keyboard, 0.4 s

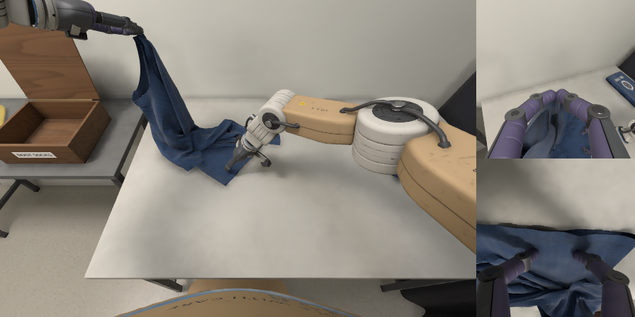R -14 552 421, -34 91 25, -60 0 -80, 44, tips 0 -31 146, 0 31 146. L -241 178 516, 56 44 70, 83 -30 -48, 0, tips 0 8 148, 0 -7 148. Base. Head 0 52. Camera 568, 0 79 62, 100 0 0

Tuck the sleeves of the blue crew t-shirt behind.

R> x7 thumb 0 6 0 index 0 -7 1
